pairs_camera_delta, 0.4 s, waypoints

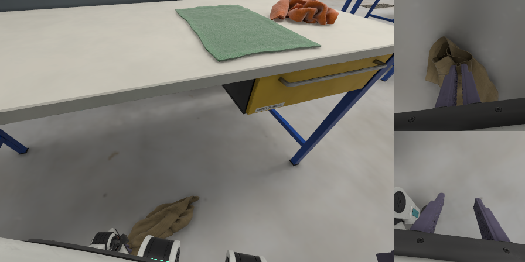R 435 286 333, 0 66 75, 95 25 -21, 60. L -324 559 749, 0 66 75, -70 -53 47, 10. Base. Head 9 49. Camera 977, 0 -66 -75

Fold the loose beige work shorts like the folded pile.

L: position x=+0 y=+1 z=+1 rotation rx=+0.0 ry=-0.1 rz=+0.1 grip=-5 | base forward=+0 left=+0 turn_left=+0.0
